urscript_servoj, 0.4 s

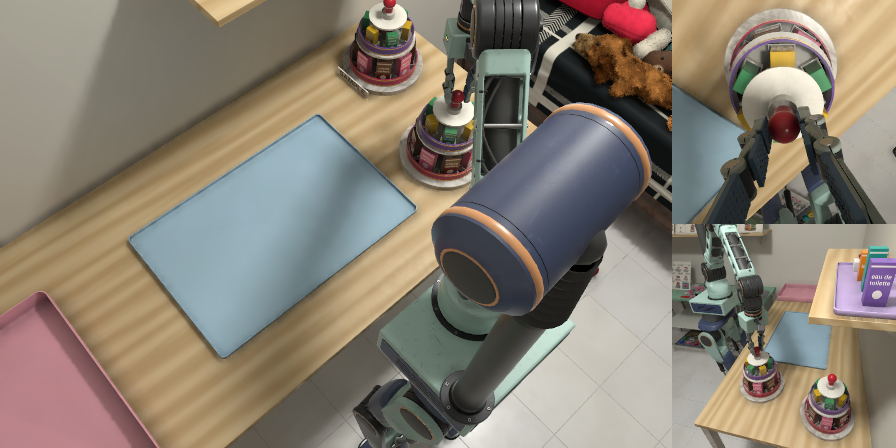R joints 38 40 -9 86 6 61 -13, 404 -369 235, -10 8 -99, -58 -81 -1, 29. Torso joints 441. Base. Camera -136 499 1374, 36 -34 -87, -66 -75 2
servoj([0.6618, 0.7008, -0.1628, 1.5027, 0.1011, 1.0716, -0.2243])
rq_move(202)
set_torso([0.441])
set_base([0.000, 0.000, 0.0000])

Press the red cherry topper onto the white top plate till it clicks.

rq_move(170)
